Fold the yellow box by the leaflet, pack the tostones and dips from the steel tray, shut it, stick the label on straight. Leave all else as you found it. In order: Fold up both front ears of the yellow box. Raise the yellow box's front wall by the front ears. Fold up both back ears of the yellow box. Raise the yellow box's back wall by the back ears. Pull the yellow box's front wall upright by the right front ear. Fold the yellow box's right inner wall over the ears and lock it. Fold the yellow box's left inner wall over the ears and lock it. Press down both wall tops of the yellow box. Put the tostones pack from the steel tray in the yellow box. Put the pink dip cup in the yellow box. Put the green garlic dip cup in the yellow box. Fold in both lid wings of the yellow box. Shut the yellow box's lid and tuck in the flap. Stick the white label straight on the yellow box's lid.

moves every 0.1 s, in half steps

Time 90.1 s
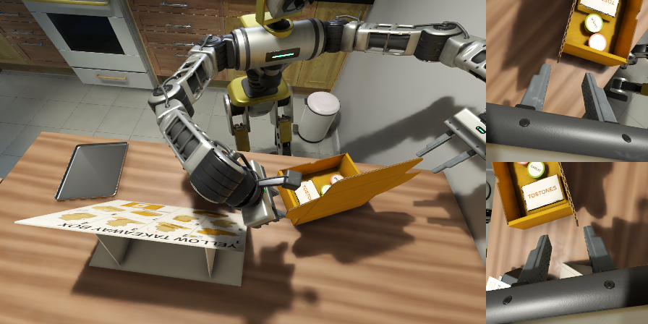C558 R524616293552584514523502403041e461593346 L617616321449584484466498594040e639585402

R508498472500482503500 L507498476503516497500
R504500487
hold
R500498500499500501500
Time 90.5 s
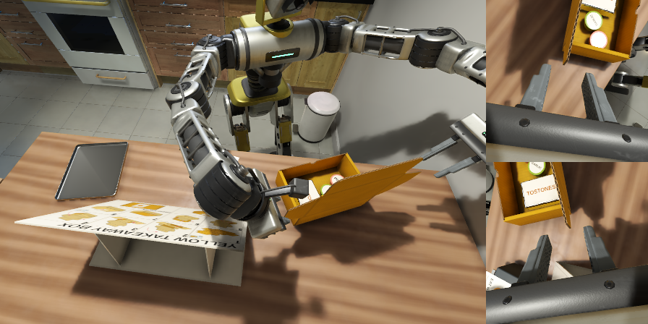C558 R524615290550585517529502404041e472590345 L618616319449585487471497596040e632585395

R500500500
hold
hold
R519536507 L479534493
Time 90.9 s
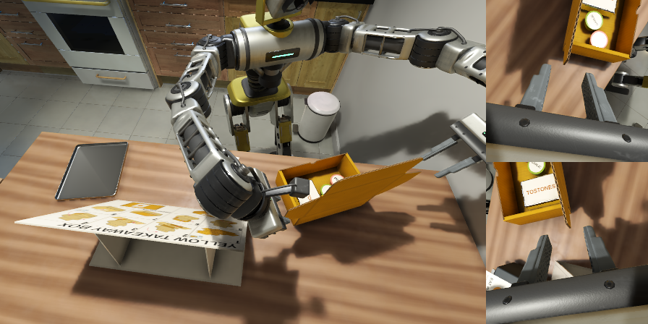C558 R525616291550585517529502404041e472590345 L618616319449585487471498596040e632585395

R537568510501502499495 L459566485500500500496
R538570512 L457570484
R530550509500500500500 L467550491
R516526507 L483528498
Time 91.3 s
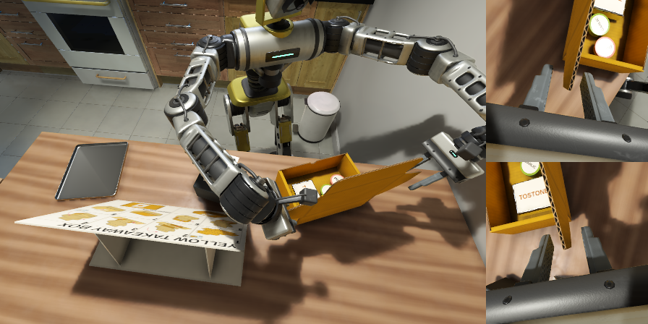C558 R532629293550585517529503404036e469598344 L609629316449585487471497596036e634590395

hold
hold
R500500500500500500464 L500498500500502500464
R500500500
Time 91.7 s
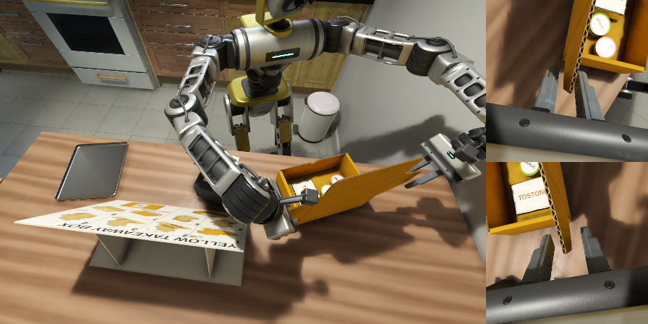C558 R532630293550585517529503404018e469599344 L609630316449585487472497596006e634591395

hold
hold
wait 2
R497500509500524500500 L496500510500474500500e533484537
R498500520499550501500 L491500519500450500500
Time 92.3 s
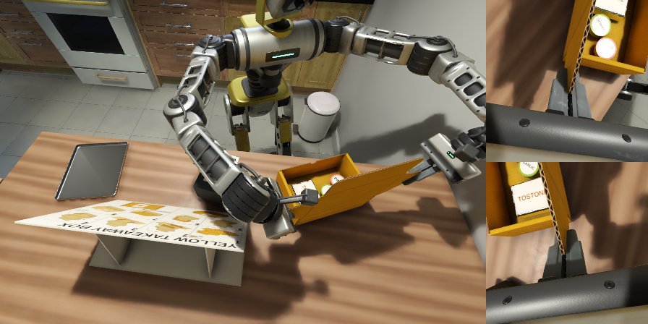C558 R532630293551585514522503403002e466599345 L609630316450585484465497594002e636589397

R498500528499560501500 L485500524500440500500
R502500527500562500500e428490523 L483500520501438499500
R506500525501562501500 L481500517501438499500
R509498525501562501500 L478500517501438499500
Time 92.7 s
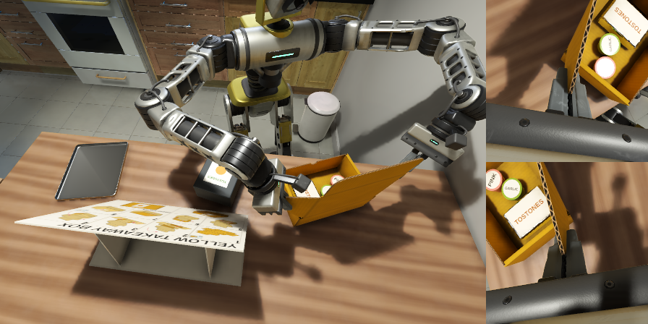C558 R532629299551585490477502403002e450598349 L606629321463585463427498569002e645584411

R513500524500562503500 L475500515501438499500
R516500524500562503500 L475500512501438499500e485448510
R519500521500562503500 L473500508503438500500e472442498
R522500518501562501500 L472500503503438500500e460442487
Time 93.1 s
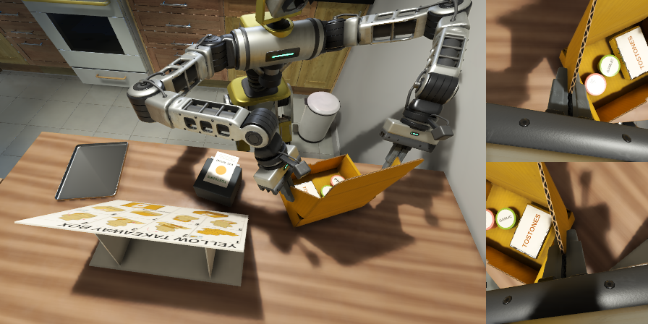C558 R535629304540586468436501423002e448593351 L601629324484586451404499529002e643573414

R523500516501562501500 L472500501501438499500
R524500515500562503500 L472502498501440499500
R527502512497562500500 L470502496499440499500e440464462
R527504512493558499500 L473506496494440497500e445480459
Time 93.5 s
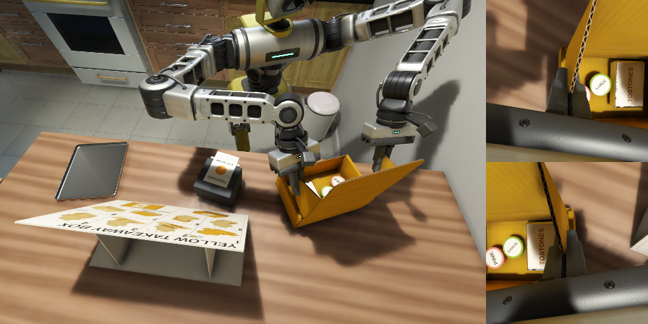C558 R540629308521585452408500461002e458588348 L595629324508585449401500483002e631563408

R514512514481538493500 L480512503481460493500e471494475
R502518518470514491500 L490520513470486491500e504510493
R495522520464502491500 L493524519466498489500e514514500
R495524517464500491500 L495526517463500490500e508518491
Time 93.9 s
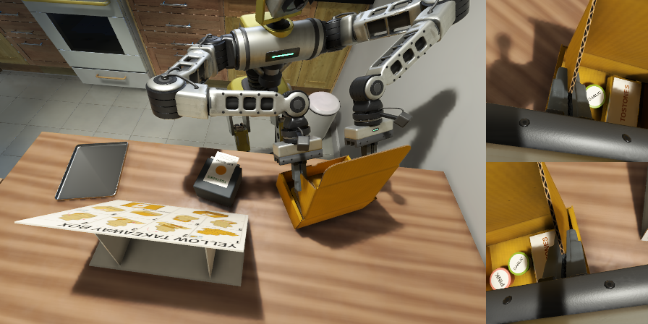C558 R542633311517573433403501476002e460588348 L592632326522573435406499467002e629564405

R495526514463500490500 L496528516463500490500e512536481
R495526514463500490500 L496528513464498488500e514550471
R496528513464500491500 L497528511464498491500e502550466
R497526511466500489500 L497528509466500489500e491542463
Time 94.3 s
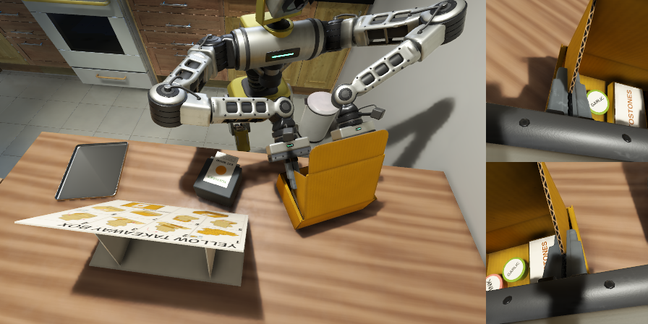C558 R540638315523549416403503476002e459594347 L591638330527549417406498467002e631572400

R499518507479500493500 L497518506479500493500
L499508501
R501500499500500500500 L500502500
hold
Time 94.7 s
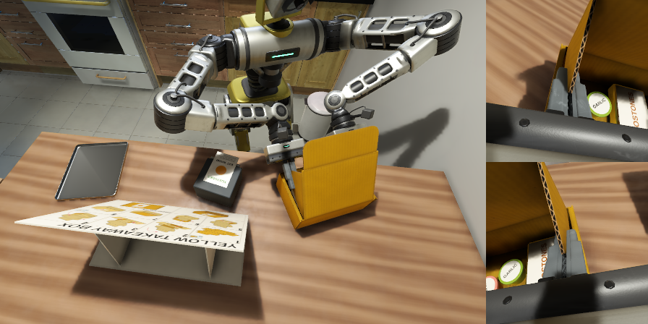C558 R540640316524540411403503476002e461597346 L590640330529540413405497467002e630576397

hold
R501500499500500500522
hold
hold
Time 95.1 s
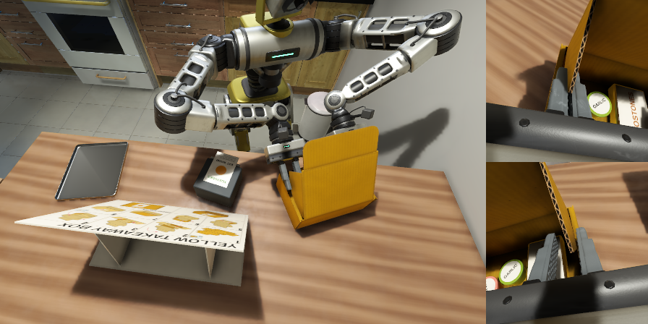C558 R540640315524540411403503476024e461598346 L590640330529540413405497468002e630576397

R500500500
R499500504
R488506527500496503500
R473510546502492507500
R443504528520492514500
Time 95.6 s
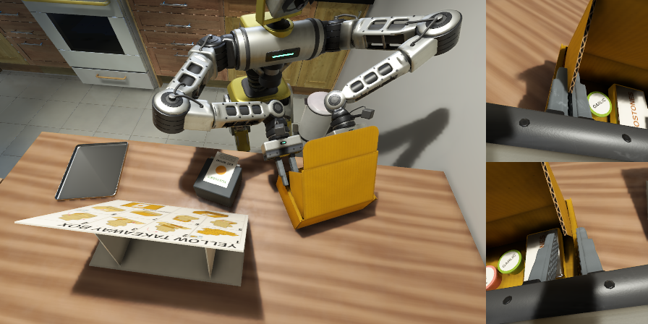C558 R538641321525541412404501473024e458598346 L590640330529540413405497468002e630576397

R422488495540492522506
R444464480533480532500e415438549
R483446481512462542510
R505440483501452548500
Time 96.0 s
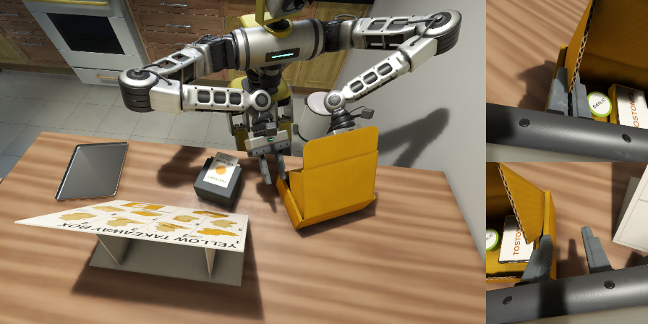C558 R527635319525562426411486457036e442587355 L590640330529540413405497468002e630576397

R509438481497450550506
R509438481497450550500
R510438484497450550506
R510438484497450550500
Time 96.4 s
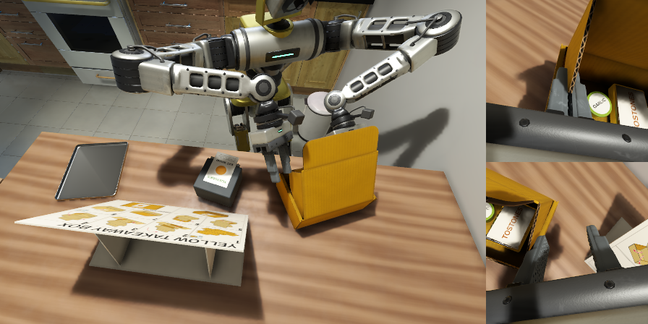C558 R529621315527571435443457430048e443577358 L590640330529540413405497468002e630576397

R508438483498450551506
R508438483498450551500
R508438483497450550506
R512442484497450550500
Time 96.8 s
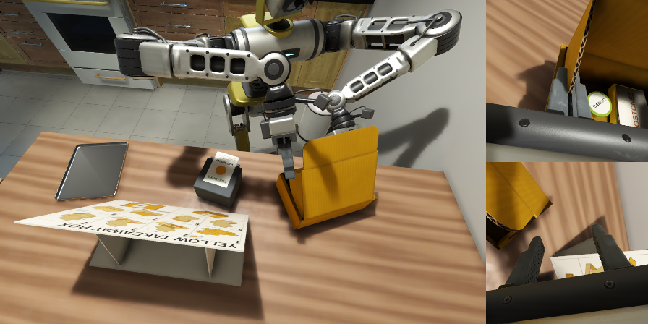C558 R531608311522579443490443418060e449570359 L590640330529540413405497468002e630576397

R524448487500452547505e555464497
R551464499506466534500e575466494
R578482511513484518505
R602496520519496509500
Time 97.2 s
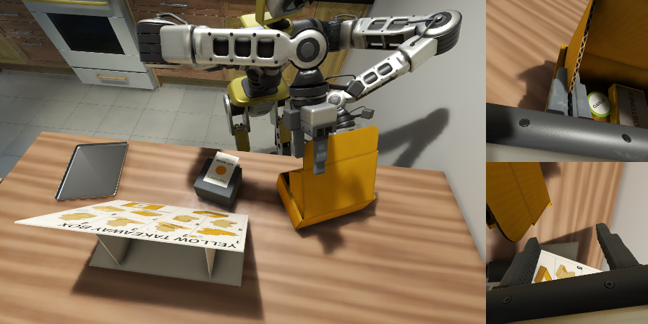C558 R541600311515586451524449417070e465563358 L590640330529540413405497468002e630576397

R608506526519500507500
R584520536516500504500
R551532546511500503500
R519540538510500501500
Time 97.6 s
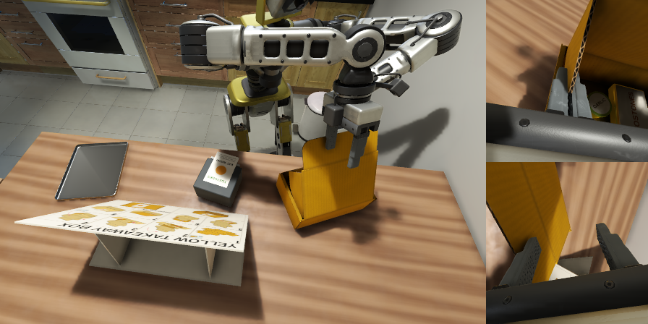C558 R559603318511592462526460412070e483563356 L590640330529540413405497468002e630576397

R505546527511500503500
R499554518511500503500
R499562510511500503500 L499498499503500500500
R501562501511500503500
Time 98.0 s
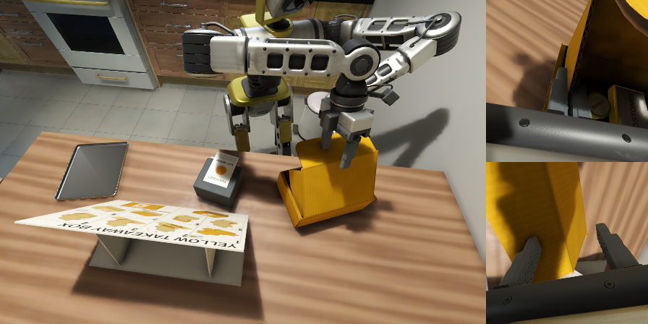C558 R559612323509595470528469409070e484567354 L590640331529539412405496468002e630577397

R504558496513500501500
R505552489513502501500
R504544482513502504500
R500520492
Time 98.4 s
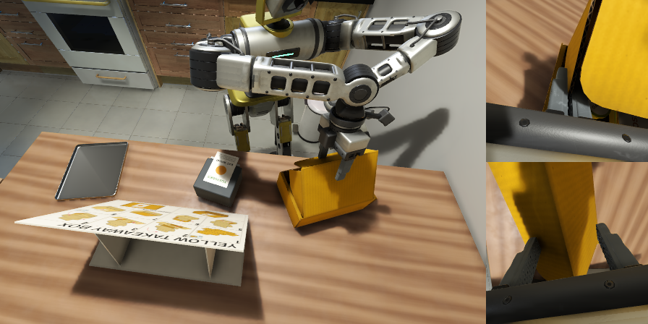C558 R560622321506598479528478406070e487572352 L590640331529539413405496468002e630576397

R495494509e493488504
R493472513499500499500 L500500500
R495466509
R499476501
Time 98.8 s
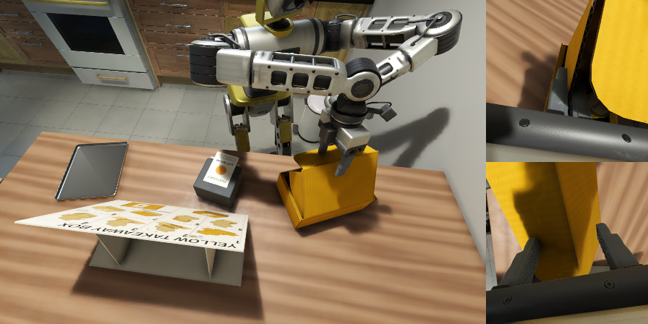C558 R559618323506598480528479406070e486569353 L590640330529540413405497467002e630576397

R499490499
hold
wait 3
R500502497
hold
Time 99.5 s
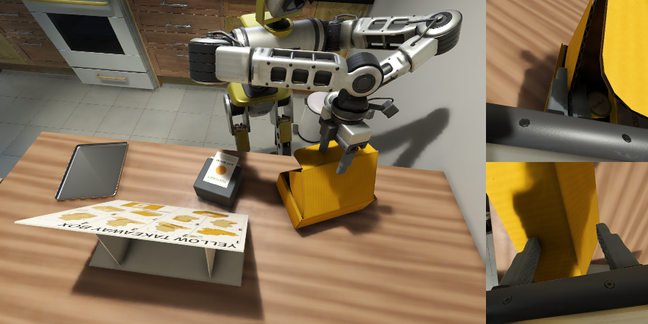C558 R559616323506598480528479406070e486569353 L590640330529540413405497468002e630576397

hold
L500500500500500500522
hold
hold
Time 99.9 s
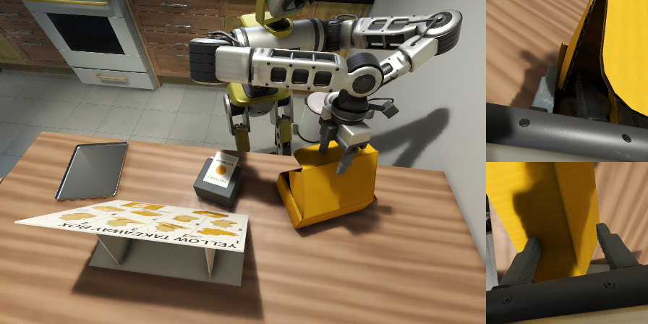C558 R559616323506598480528479406070e486569353 L590640331528540413405497468024e630576397

R499502499
L500502503
L496506527500504497500
L497510552504508496500
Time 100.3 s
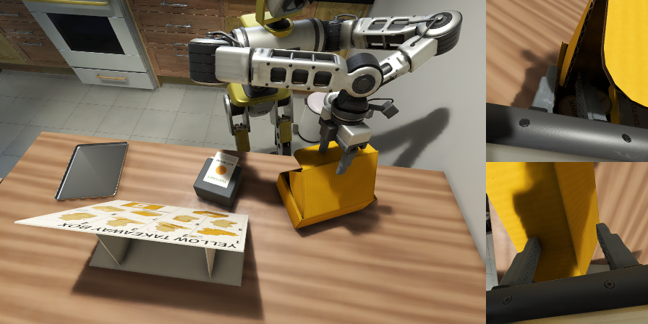C558 R559616323506598480528479406070e486569353 L590641333528540413405498469024e631576397

L535506550526506502500e548476565
L577502527548504516497e585478620
L575504480554508533500e590520614
R501502499500500500503 L549510434548512546500e561554558
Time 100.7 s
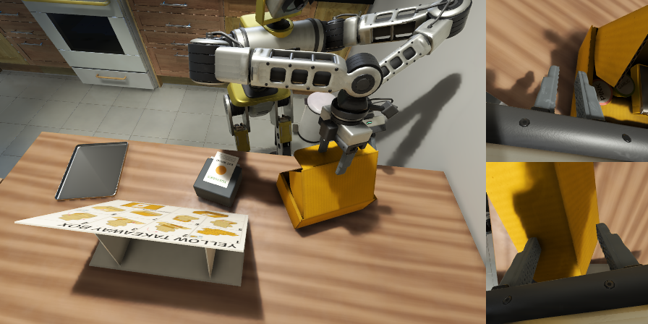C558 R559616323506598480528479406070e486569353 L601642338518565426404495473021e645576416

R500510500516500504503 L536512413539514549500e528560508
R499520504534500511500 L532510412534512546500e509558479
R499526510546500513500 L528510419533512543495e492558453
R499526510546498513500 L515510429532512539500e476544441
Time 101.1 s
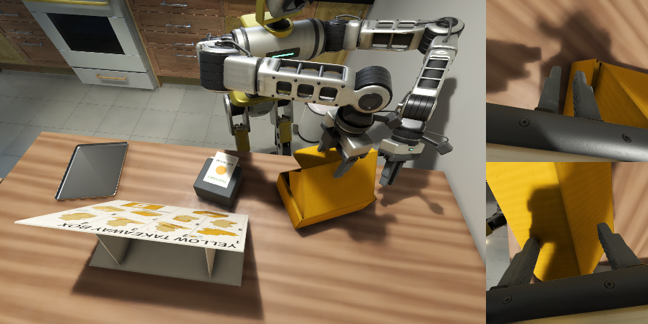C558 R558619324500600500528501404073e493574352 L609644319486584447408469476016e648588413

R499522507541498512500 L504506440529510536500
R497520509534500511500 L492504445525510535500
R499518510514500505500 L459508447518510528500
R497518511496500499500 L424512449510508521500
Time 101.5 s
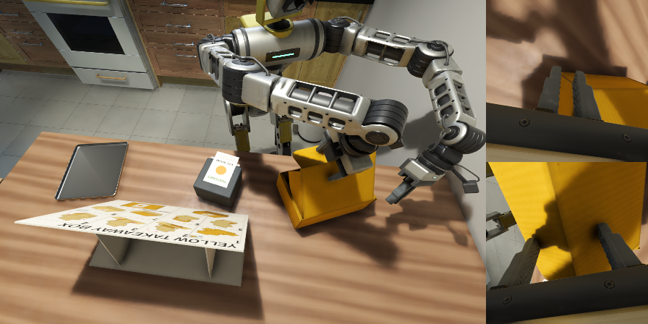C558 R558623325493597523528524407073e502580352 L606646307461585465416452475016e638596397

R496518513486500495500 L397512457506506517500
R496516513486500495500 L385514464505506515500
R499510507 L382514467505506515500
R500504503 L389512474503504514500
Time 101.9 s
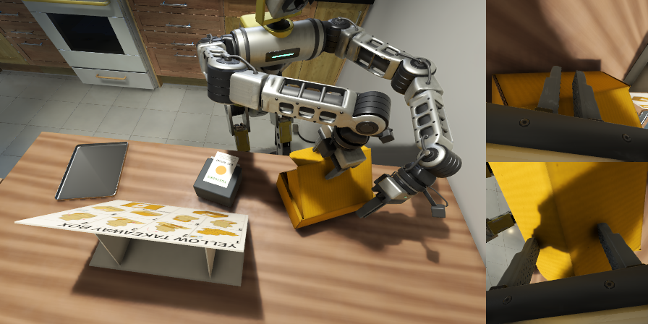C558 R557626328496599514528515405073e494579350 L582649299449581472421443477016e624601385

R501502501500500500500 L415510491503502508500
R500504500497500500491 L448506503
R501508496484500496500 L478504506
R503510494473500491489
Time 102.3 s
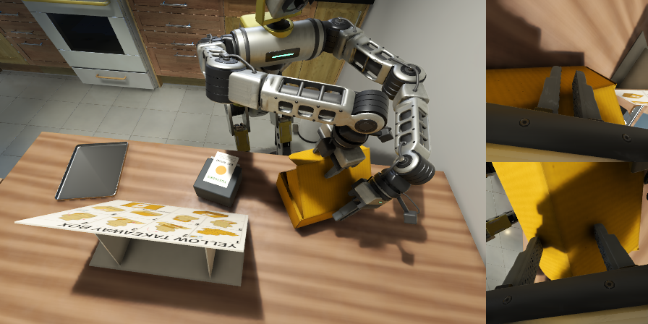C558 R557627327497599510528510405064e493578350 L569650298446580473423440477016e618602382

R503512491466500489500
R503514491466500489490
R504514490467500491500
R503512491470500491493
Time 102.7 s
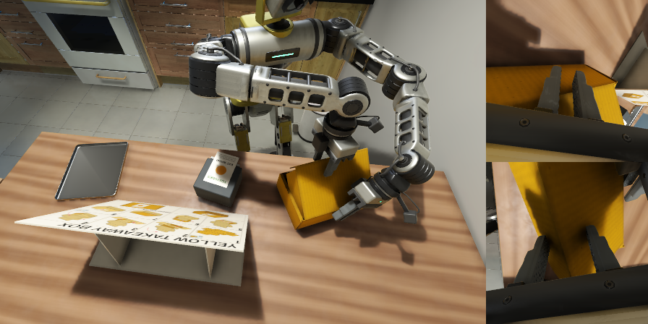C558 R558629326504599485529485405047e485574350 L569650298446580473423440477016e618602382

R501514493472500492496e479482508
R499520499472502492500
R497526503472502492500
R496528507473500491500
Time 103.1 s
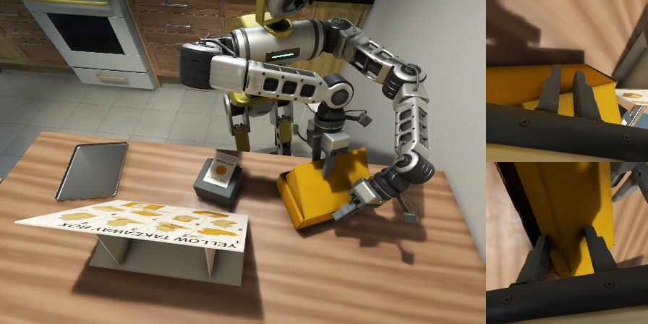C558 R558632327510593465526464411043e481571352 L569650298446580473423440477016e618602382

R497530509476500493500
R496532510479500493506
R496536513483500495500
R496534513486500497500
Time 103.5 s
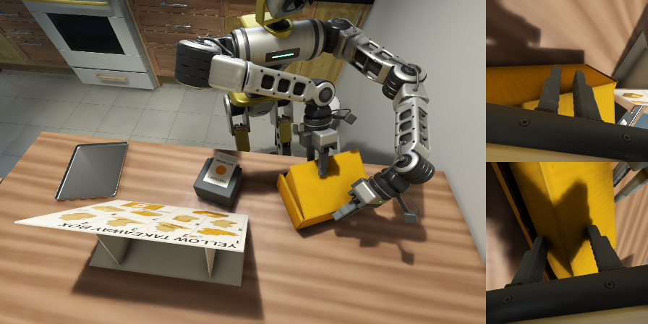C558 R557638329516586451524448418051e479570352 L569650298446580473423440477016e618602382

R497524509493500499500
hold
R500502500
hold
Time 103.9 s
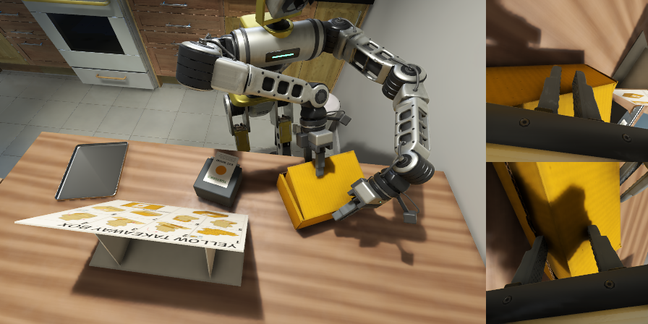C558 R556641330516584448524445420051e480571352 L569650298446580473423440477016e618602382

R499504501500500500519
R496510510501502501500
R493516519506502503500
R495524520516500504500
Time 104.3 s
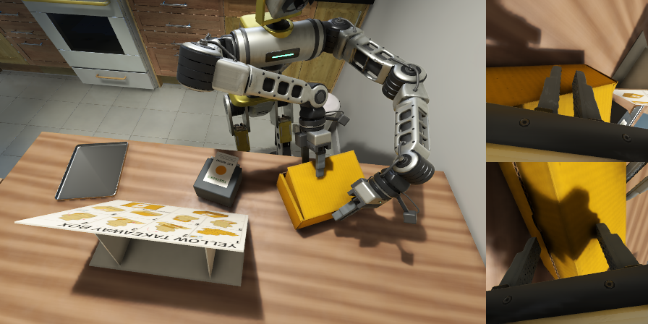C558 R556643332515585449524447419070e480571352 L569650298446580473423440477016e618602382

R496530516524500507500 L506494500
R497528509521500507500 L530470495499500501500
R499524504517500505500 L556446496496498502500
R500522503514500505500 L570448511493496504500
